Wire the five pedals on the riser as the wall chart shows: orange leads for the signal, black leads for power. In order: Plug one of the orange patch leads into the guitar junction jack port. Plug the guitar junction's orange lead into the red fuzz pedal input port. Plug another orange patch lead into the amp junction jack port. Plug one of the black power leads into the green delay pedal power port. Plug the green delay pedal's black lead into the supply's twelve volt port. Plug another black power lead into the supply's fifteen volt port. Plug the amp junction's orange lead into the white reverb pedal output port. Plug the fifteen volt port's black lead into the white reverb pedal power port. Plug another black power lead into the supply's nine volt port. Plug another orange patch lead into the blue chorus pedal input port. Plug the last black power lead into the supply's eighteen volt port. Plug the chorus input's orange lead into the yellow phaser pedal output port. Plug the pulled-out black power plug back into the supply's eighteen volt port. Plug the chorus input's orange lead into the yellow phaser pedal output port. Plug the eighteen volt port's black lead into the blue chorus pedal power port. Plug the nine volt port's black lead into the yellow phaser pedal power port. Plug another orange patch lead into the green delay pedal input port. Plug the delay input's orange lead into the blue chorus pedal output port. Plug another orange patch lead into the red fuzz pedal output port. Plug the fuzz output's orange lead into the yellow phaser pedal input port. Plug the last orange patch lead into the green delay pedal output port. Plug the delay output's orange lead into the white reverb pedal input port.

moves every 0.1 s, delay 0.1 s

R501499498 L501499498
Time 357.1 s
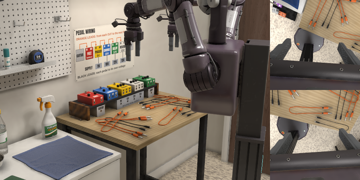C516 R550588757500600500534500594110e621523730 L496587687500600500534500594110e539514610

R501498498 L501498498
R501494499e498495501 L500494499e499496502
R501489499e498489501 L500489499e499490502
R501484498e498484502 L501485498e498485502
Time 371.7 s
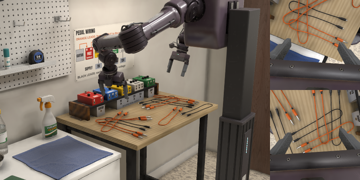C516 R561636812472594479440500580110e652553813 L475635701514594531592500461110e496552615

B505491492
hold
hold
hold
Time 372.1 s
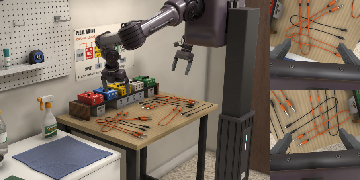C516 R564635815472594480442500581110e654554814 L476635707514594531591500459110e495552619

hold
hold
hold
hold
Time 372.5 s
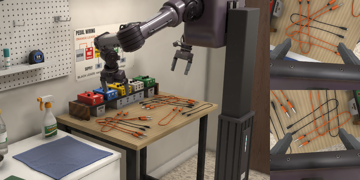C516 R564636816472594480442500581110e654554814 L476635707514594531591500459110e495553619

hold
hold
R495500500499494501500 L500504505500500500460
R488502503497486503500 L500509514500499500460
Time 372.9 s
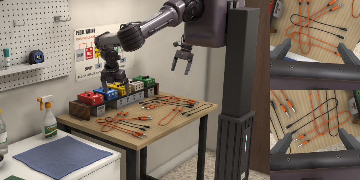C516 R564635816472594480441500580110e653555815 L476636707514594531591500459110e495554621

R480504506495478505500e467518507 L500517525499499500460
R475504507494472505500e455512512 L500524535499499501500
R478503505495476504500e456503513 L499528542499498501460
R486501503496484503500e467498509 L499531543499498501460
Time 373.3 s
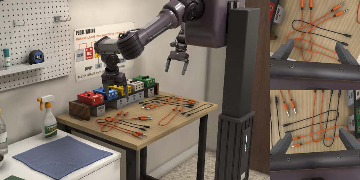C516 R554637818476590463417500555110e637560819 L476644720513594531592500461083e493568634

R495499501498492502500 L501531543500498501460
L502529542500498501464
L501527540499498501500
L500525537
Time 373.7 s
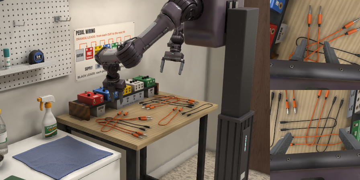C516 R552637819478588458411500546110e633559820 L475659740512595530593499463026e494577654

R500500499 L499519528
L499512516500499501500
L499505506500499501500
hold
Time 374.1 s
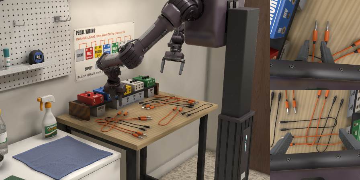C516 R552638819478588458411500546110e633559820 L475666751511595529593500464025e495580664

L501499498
hold
L501500500
L502508502
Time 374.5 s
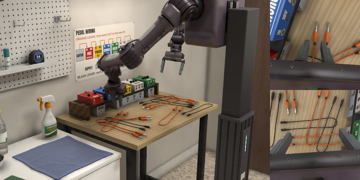C516 R552637819478588458411500546110e633559820 L475666751511595529594500465025e495580664

L503517504500501500500
L504523504
L503525504
L502521502
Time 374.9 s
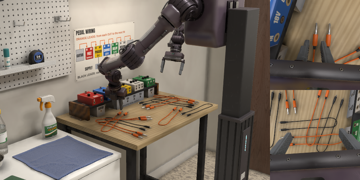C516 R552638819478588458411500546110e633559820 L476675753512595529593500464025e497582669

L501512500
L500505498
L501501498
hold
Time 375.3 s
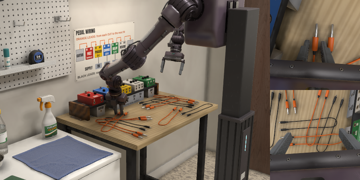C516 R552638819478588458411500546110e633559820 L476680754511595529593500464025e498583671

L500499498500500500475
L500499499
hold
hold
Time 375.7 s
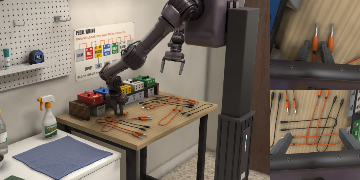C516 R552638819478588458411500546110e633559820 L477680754511595529593500464024e498583671

hold
hold
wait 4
L500499498
hold
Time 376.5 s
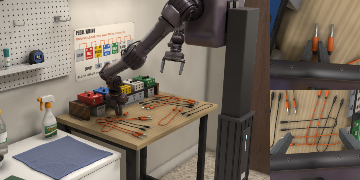C516 R552638819478588458411500546110e633559820 L476680754511595529593500464013e498583671

hold
hold
L500494498500498500500
L498488496500493500500
L495483492500483500500
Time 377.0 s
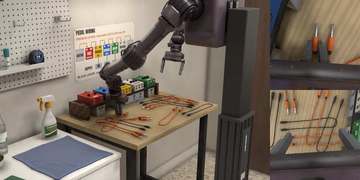C516 R552638819478588458411500546110e633559820 L476678753510595529594500466013e498583669

L491481487501473500500
L488483484501463500500
L486487481501457500500
L485491480501454500500
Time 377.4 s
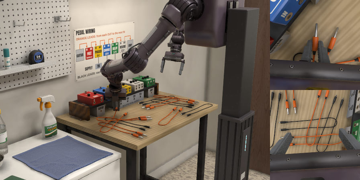C516 R552637819478588458411500546110e633559820 L472671748496595531599500513013e502585655

L484495480500455500500
L485503484500461500500
L487509489500470501500
L491511494500482501500
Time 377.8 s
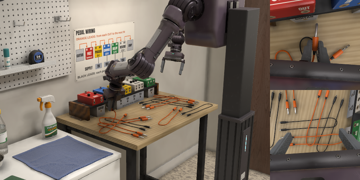C516 R552637819478588458411500546110e633559820 L465671740478595523572500569013e508589652

L495509497500492500500
L499505499500497500500
hold
hold
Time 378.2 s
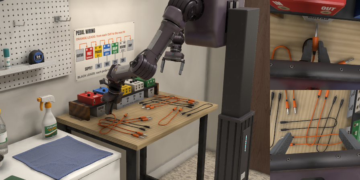C516 R552638819478588458411500546110e633559820 L463674740475595520563500578013e509590653

hold
L499499500
L497500501
L495500503
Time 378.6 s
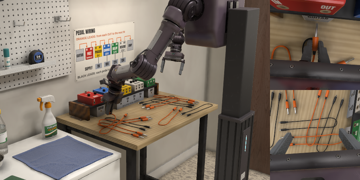C516 R552637819478588458411500546110e633559820 L462674740475595520563500578013e508590654

L494499505
L493498506
L492498506
L492499506
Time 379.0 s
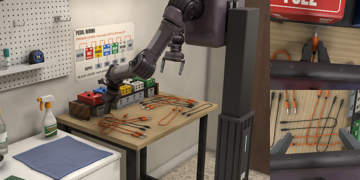C516 R552638819478588458411500546110e633559820 L459674743475595520563500578013e507590658

L492498506
L491498506
L491498507
L489498508
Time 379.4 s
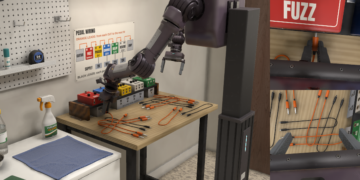C516 R552637819478588458411500546110e633559820 L457674744476595519564500577013e506589661

L488497509502499501500
L487497509
L488497509
L490497507
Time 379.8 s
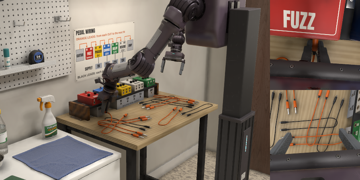C516 R552637819478588458411500546110e632559820 L455674746477595519563500577013e506589664

hold
L495498503
L498498500e497498495
L501498498
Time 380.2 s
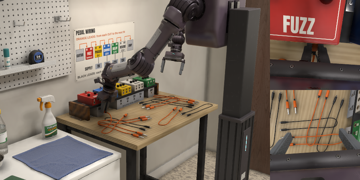C516 R552637819478588458411500546110e633559820 L455674746476595519563500578013e505589663

L503498497
L504498497
L503498497500500500500
hold
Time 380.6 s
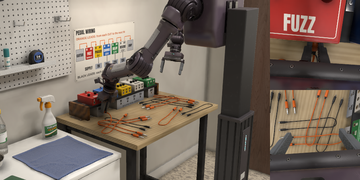C516 R552638819478588458411500546110e633559820 L455674746475595520563500578013e505589661

hold
L501499498
hold
hold
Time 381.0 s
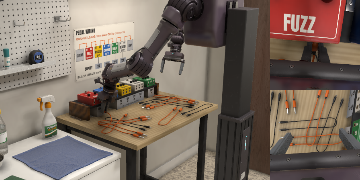C516 R552637819478588458411500546110e633559820 L455674746476595520563500578013e505589662

hold
L500499499
hold
hold
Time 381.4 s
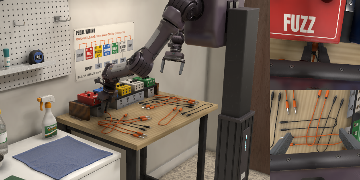C516 R552637819478588458411500546110e633559820 L455674746476595520563500578013e505589662

hold
L500499498500500500510
L500499498500500500507
hold
hold
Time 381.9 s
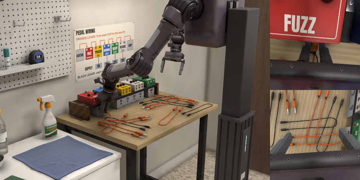C516 R552638819478588458411500546110e633559820 L455674746476595520563500578023e505589662

L501500499
L503496498
L505491497500501500500
L509486496500508500500
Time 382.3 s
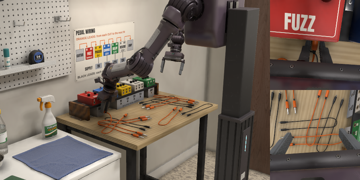C516 R552638819478588458411500546110e633559820 L456673745476595520563500577020e505589660

L514482498500517500506
L521484498500526500500
L528490498500536500500
L532496497500542500500
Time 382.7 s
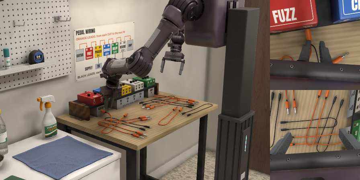C516 R552638819478588458411500546110e633559820 L465666745485595528588500547026e503586654

L533498497500544500500
L533500496500543499500
L531500496500540499500
L524499496500532500500
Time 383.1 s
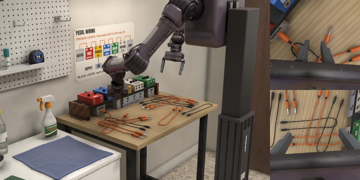C516 R552638819478588458411500546110e633559820 L479666743505595531599500483026e499583652

L517499497500522500500
L510500497500512500500
L504500498500505500500
hold
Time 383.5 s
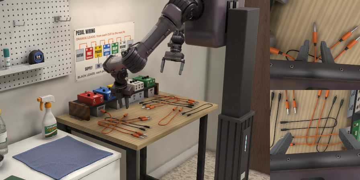C516 R552638819478588458411500546110e633559820 L484666743512595529592500461026e498582653

hold
L500501500500499500500
L501508502500496500500
L503516504500493500500
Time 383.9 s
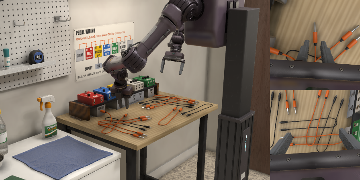C516 R552637819478588458411500546110e633559820 L484668743511595529593500464026e498582654

L504523504500492500500
L503526503500493500500
L502521501500496500500
L500513500
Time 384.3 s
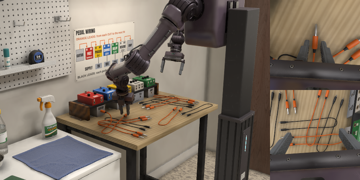C516 R552638819478588458411500546110e633559820 L485678745509595529596500473026e502586657

L500506500
hold
hold
L501499498500500500474
hold
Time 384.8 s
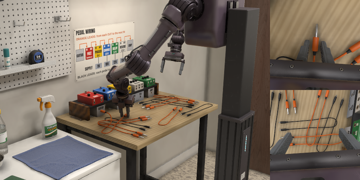C516 R552638819478588458411500546110e633559820 L485680745509595530596500473026e502586657

L500499499
hold
hold
hold
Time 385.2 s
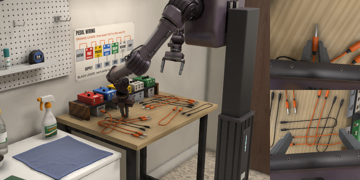C516 R552638819478588458411500546110e633559820 L485680745509595530596500473013e502586657

hold
hold
L499493498500498500500
L497486497500495500500
L489478493502487500500
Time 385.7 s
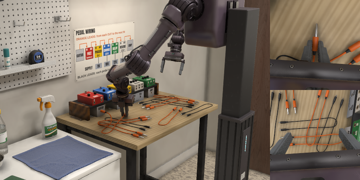C516 R552638819478588458411500546110e633559820 L484677745507595530597500476013e502586656

L481471488503477500500
L471468482504466500500
L464469479504458500500
L461471478504455501500e506495477
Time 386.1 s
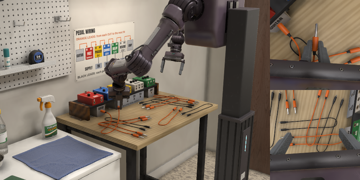C516 R552637819478588458411500546110e633559820 L472664738491593535597500525013e504584643

L461475479504456502500
L465487482504463503500
L473498488503472502500
L484505494501483501500
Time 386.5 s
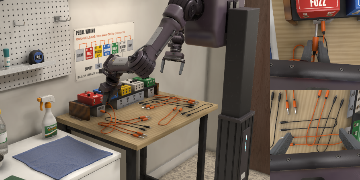C516 R552637819478588458411500546110e633559820 L457658731470591529568499573013e507583638

L492507498500493501500
L497505499
hold
L501499499
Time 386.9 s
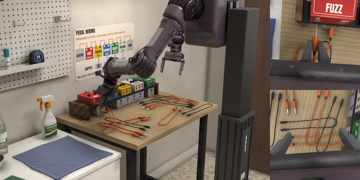C516 R552637819478588458411500546110e633559820 L454660730467591527563500578013e507584639

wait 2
L500499501499500499500
L499499502498499498500
L496499504
L494499505
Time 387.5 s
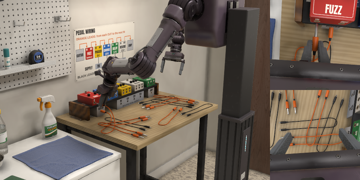C516 R552637819478588458411500546110e633559820 L454660731469592525563500578013e507585642

L493499505
L493499506
L492499506
L492498506501500500500
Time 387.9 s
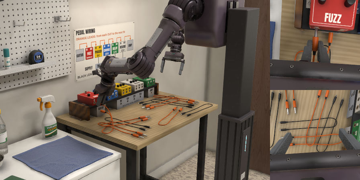C516 R552637819478588458411500546110e633559820 L451660734469592524563500578013e505586646

L492498507
L491498507501500501500
L490498508
L490498508
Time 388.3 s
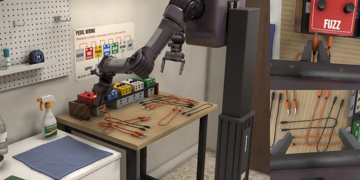C516 R552637819478588458411500546110e633559820 L448660736469592524563500578013e504586649

L491498507
L492497507
L491497507
hold
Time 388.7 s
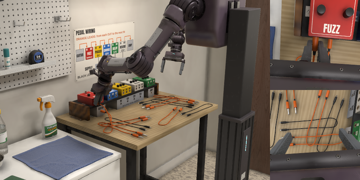C516 R553637818478588458411500546110e632559820 L447660736470592524563501578013e504586651

L495498504
L498498502
L501499500
L503499498
